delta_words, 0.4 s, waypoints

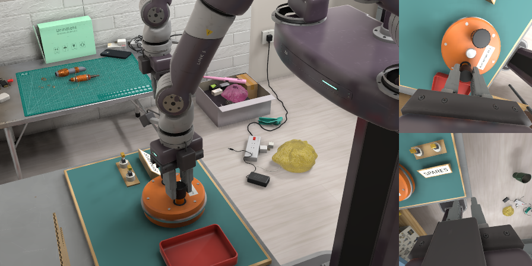R -103 603 1066, 1 100 0, -40 0 92, 26. L -53 660 783, 0 100 0, 84 0 55, 27. Base. Camera 755, -1 56 83, 100 1 0

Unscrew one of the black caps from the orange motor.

R right 0 L left 1 up 2 near 1 ccw 44 close 27 B500500500
